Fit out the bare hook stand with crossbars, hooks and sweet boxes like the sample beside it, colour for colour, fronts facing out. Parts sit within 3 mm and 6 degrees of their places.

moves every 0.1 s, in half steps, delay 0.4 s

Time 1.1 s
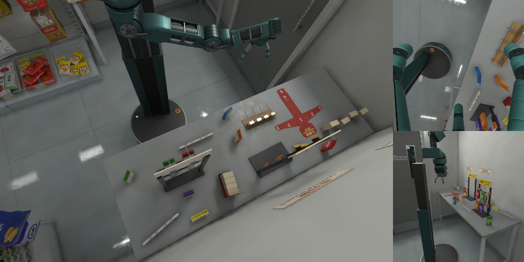C569 R592718446500600500520500402148t500416653i573542653m427542653e532675424

hold
R500488494500504500500t500506500i495497500m505497500
R499468486500508500500t500512500i490494500m510494500
R499476467500518503500t500511500i490494500m510494500
R495506448502528504500t500509500i491495500m509495500
R490540433502536504500t500506500i491495500m509495500
R484558430502538504500t500505500i491495500m509495500
R479566431500538506500t500505500i491495500m509495500
R473570431502538504500t500507500i491495500m509495500
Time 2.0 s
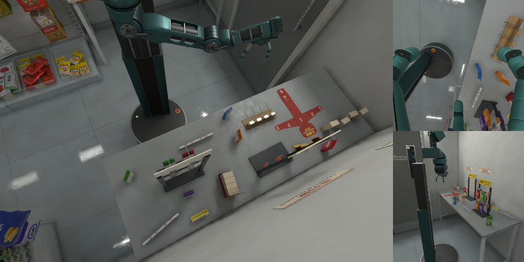C569 R592714441499600500511500401128t500427653i563536653m437536653e532675422

R466572430502538504500t500508500i491495500m509495500
R457572430502538504500t500508500i490494500m510494500
R453570429500536506500t500508500i490494500m510494500
R449568428500536506500t500508500i491495500m509495500
R446564428502536504500t500508500i496497500m504497500
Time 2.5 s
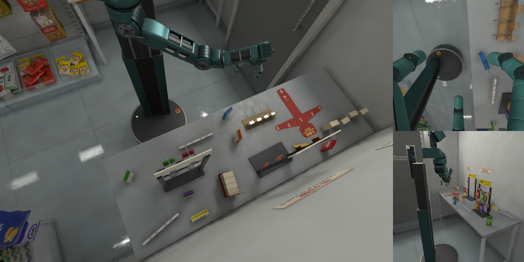C569 R587730424496600503477502403102t500437653i550529653m450529653e525692411

R443560429500538503500t500508500i497498500m503498500
R443556426500538503500t500502500
R441550424499538504500t500506499i489494498m511494498
R443546423497538503500t500503500i499500500m501500500
R443542423499538502500t500505500
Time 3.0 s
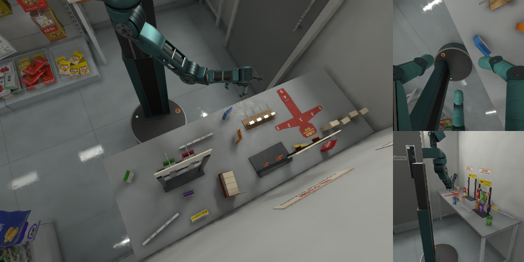C569 R574747405493600506447502415076t500449653i538522653m462522653e510711403

R443538423497538500500t500503500
R445534423497536500500i502501500m498501500
R445532423496536499500
R445530423496538499500
R443530423494538500500
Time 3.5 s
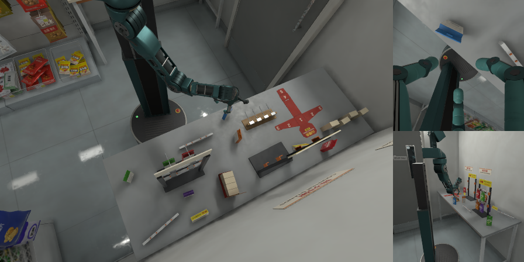C569 R559759386494599508421500438067t500456653i535520653m465520653e494722397

R441528424493538499500
R439530427493536499500
R436532428494536498500
R433538431493536499500
R432546432493536499500
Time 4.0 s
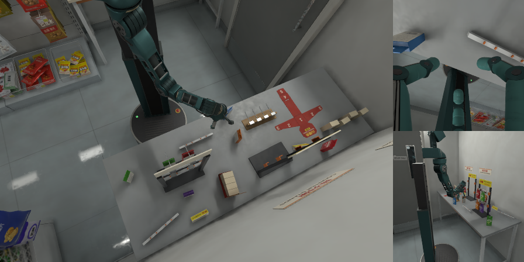C569 R545768366497600507405499468067t500457652i536521653m464521653e481729395

R444550448493530499500
R462550467494520500500
R481536486
R494518495
hold
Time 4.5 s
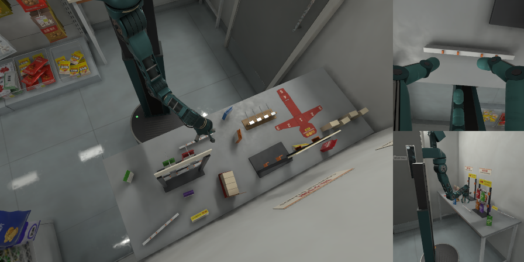C569 R528777348500600502400500500067t500457652i536521653m464521653e469733395

hold
hold
hold
R500526500
R500554500
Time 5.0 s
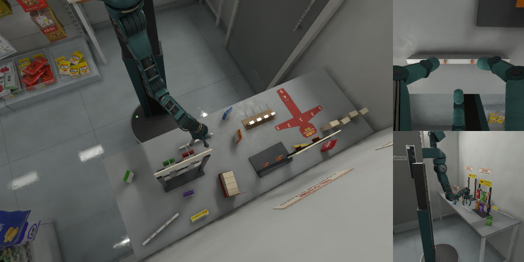C569 R524784345500600500400500506067t500457652i536521653m464521653e466734397

R500566500500502500500
R500558500500502497500
R500540500
R499522502
R496508507
R491502516
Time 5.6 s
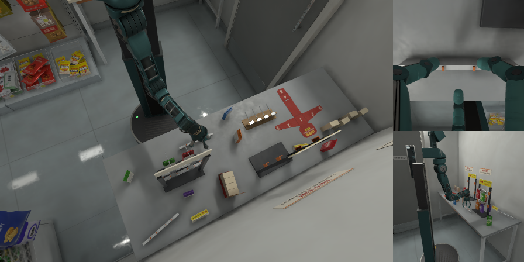C569 R525792345499600500400499506067t500457652i536521653m464521653e466734397

R490500520
R490500520
R490500518
R492500515
R495500509
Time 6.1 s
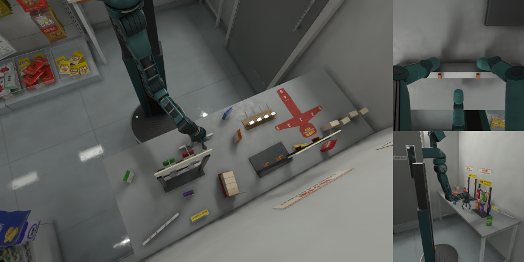C569 R524798346501600500400501506067t500457652i536521653m464521653e464734398

hold
hold
hold
R508506485499500502500
R514510475
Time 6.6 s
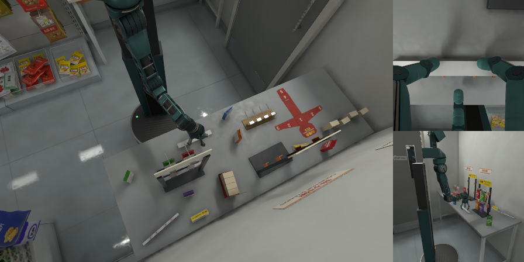C569 R522798350501600500400501506068t500457652i536521653m464521653e462736402

R511514478
R504518490
R500516497500500500500
R500510500
hold
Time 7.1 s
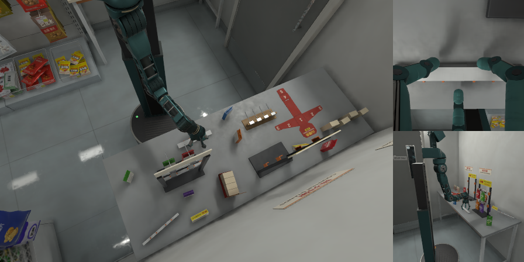C569 R523799347500600499400500506068t500457652i536521653m464521653e464735400

hold
R500502503t500503500i497498500m502499500
Rt500508500i492496500m507496500
R499502504t500512500i489494500m510494500
Rt500512500i489494500m510494500
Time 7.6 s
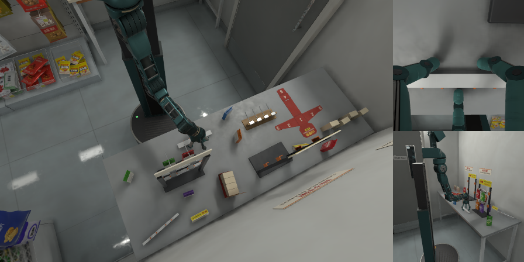C569 R523802347500600500400500506068t500457652i536521653m464521652e465734398

R497502503t500512500i490494500m510494500
Rt500502499i496498499m503498499
Rt500504498i493496497m507496497
Rt500506497i490494495m511494495
Ri491495496
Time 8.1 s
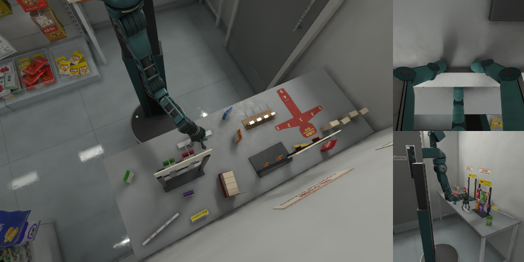C569 R523802347500600500400500506044t500470653i526515653m473516652e465734399

Rt500506498
Ri493496497
R500492500
R500478500
R501454498
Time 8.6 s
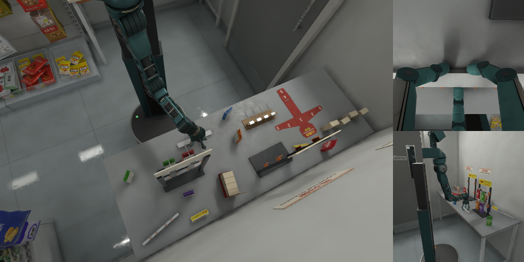C569 R523802347500600500400500506036t500475651i521512651m474515652e464734399

R500436500
R499422504493492505500
R498420509486482509500
R496430510480476514500
R494448510478476516500
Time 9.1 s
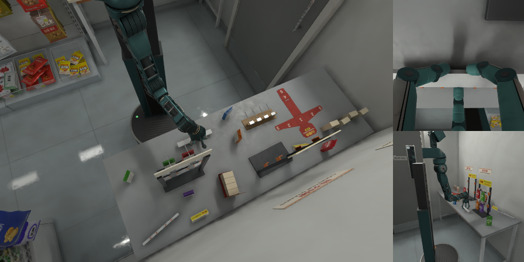C569 R523796347500600499400500506035t500476651i520512651m474515652e464735400

R492460512478476518500
R492466512478476518500
R492466509477476517500
R493466508477476517500
R495466509477476517500
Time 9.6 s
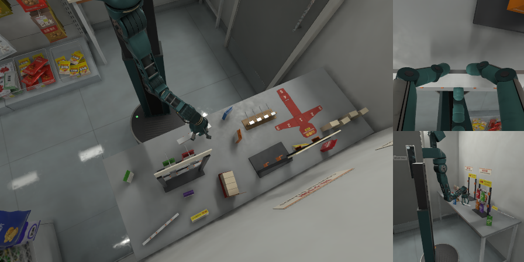C569 R522779349492598484401490491035t500476651i520512651m474515652e464735402

R495466509476476519500
R496464507477478520500
R498462506477478520500
R500460506477478520500
R500460506479478521500
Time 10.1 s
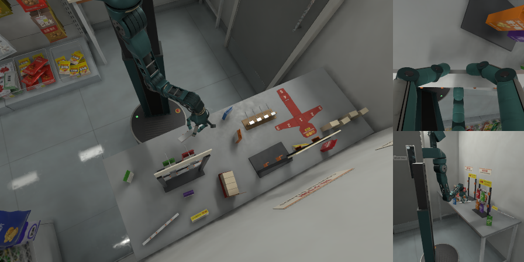C569 R520770351483591461408471474035t500476651i520512651m474515652e464736405

R505458504477480523500
R507456501477480523500
R511456496479480524500
R515454492479482524500
R519454485478482526500
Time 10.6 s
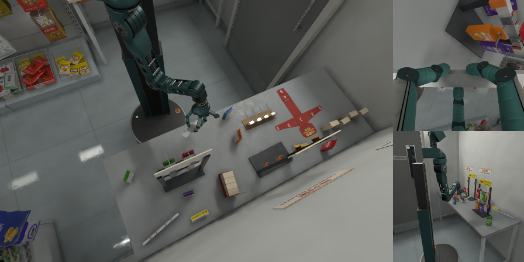C569 R519760351477577440422449465035t500476651i520511651m474515652e466736408

R521454479479482527500
R525454471480480525500
R529452467482480527500
R529452461482480527500
R528454456483480528500
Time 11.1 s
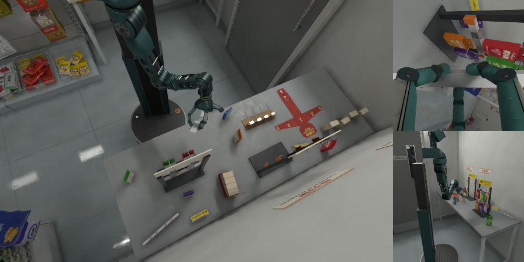C569 R523748349475557422441427465035t500476651i520511650m474515652e472734408

R528456450486480528500
R526456449489480528500
R523464456490484523500
R516474466493488517500
R507486483496494510500
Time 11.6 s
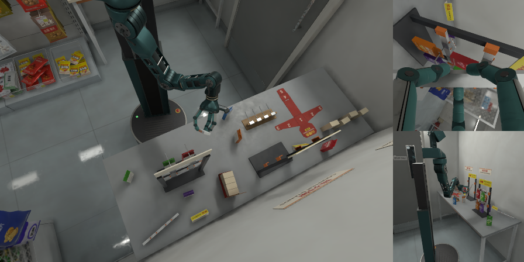C569 R530736338478538410467410470035t500476651i520511650m474515652e482730405

R501494496
hold
hold
B500500501
B500500508
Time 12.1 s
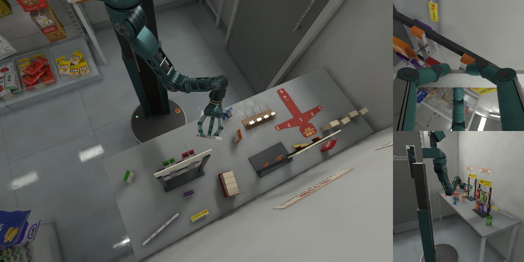C569 R535729330482530406485405472035t500476651i520511650m474515652e489726401

B500500521
B500500538
R503500503 B500500553
B500500564
R503498503 B500500571
R500498503500498500500 B500500575
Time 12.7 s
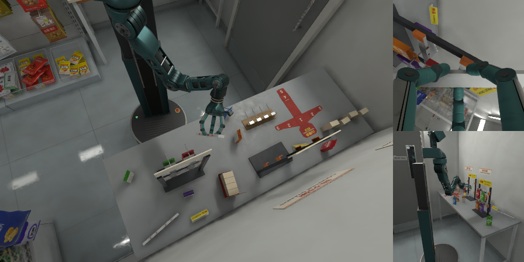C569 R538729333486530406486405472035t500476651i520511650m474515652e490726402

B500500575
B500500572
B500500565
B500500555
B500500542
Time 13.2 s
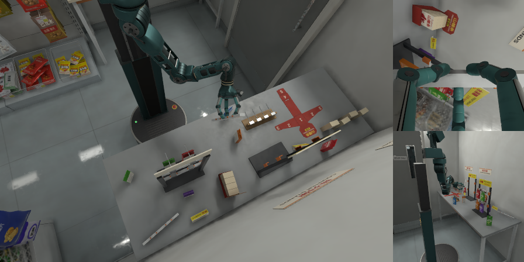C569 R561729359509530405494405469035t500476651i520511650m474515652e496726413

R498500496 B500500526
B501500512
R498498494500502500500 B508500509
B521500519
R503500497500500500500 B535501535
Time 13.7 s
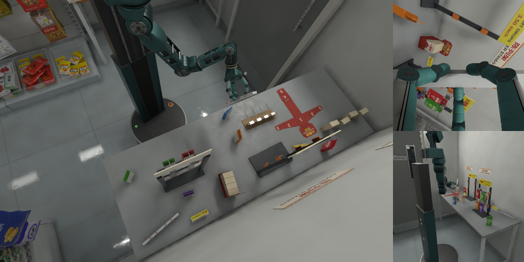C569 R574729384528530409500405469035t500476651i520511650m474515652e500726425

B547502549
R511506496 B557503558
B563504563
B565504565
B563504563
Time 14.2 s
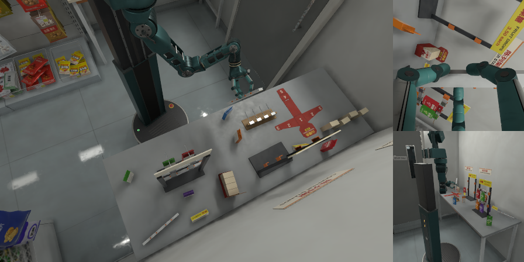C569 R583728386535529411502405469035t500476651i520511650m474515652e506726423

B559503558
B550503551
B539502540
B526501526
B512501510
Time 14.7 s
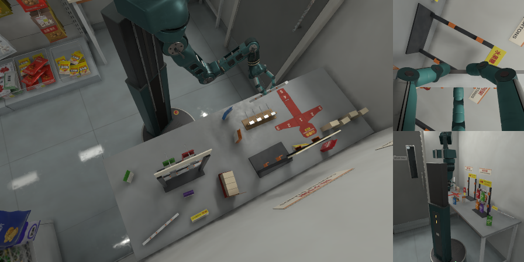C569 R616729396554530421509405470035t500476651i520511650m474515652e530726415

R490494500
hold
hold
hold
hold
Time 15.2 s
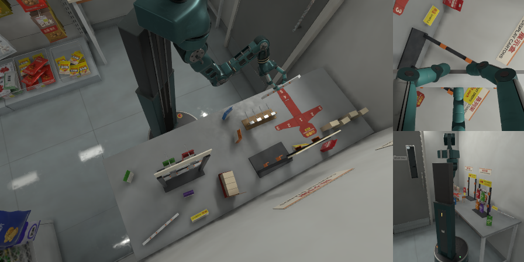C569 R630729403562530427512405471035t500476651i520511650m474515652e544726412

hold
hold
hold
B500500500
R500506500e500506500
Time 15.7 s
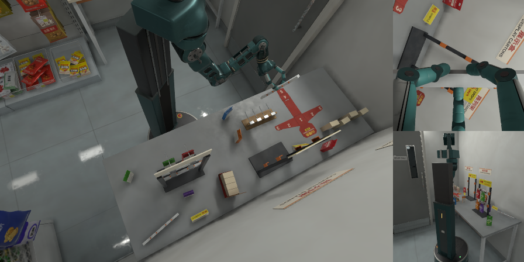C569 R629729403562530427512405471035t500476651i520511650m474515652e544726412

R502520500e500518500
R500534500e500534500
R500544500e498544500
R498554500e496548498
R498550500e498546498
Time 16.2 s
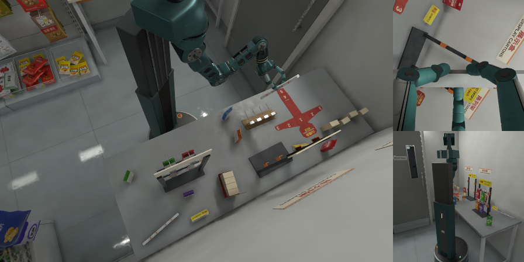C569 R628729403562530427512405471035t500476651i520511650m474515652e544727412

R498548500e498546498
R500542500e500544500
R500542500e500544500
R500542500e502544500
R500542500e500544500
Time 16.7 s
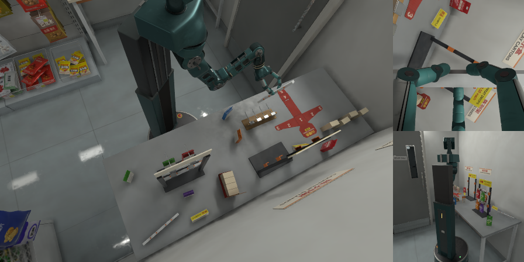C569 R628742403562530427512405471035t500476651i520511650m474515652e543737412

R500542500e502542500
R500540500e500542500
R500538500e502542500
R500528500e504540502
R500514500e504526502
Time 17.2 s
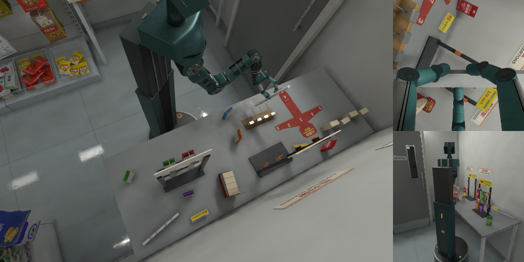C569 R628753403562530427512405471035t500476651i520511650m474515652e543749412

hold
hold
hold
R498502500
hold
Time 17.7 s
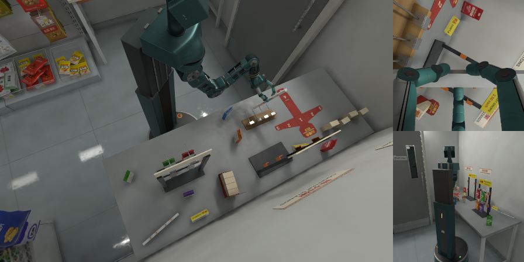C569 R629760403562530427512405471035t500476651i520511650m474515652e544759412

R503502484494500504500
R507502464488502508500
R512502440479504513500
R517500423473504517500
R519498415469504519500
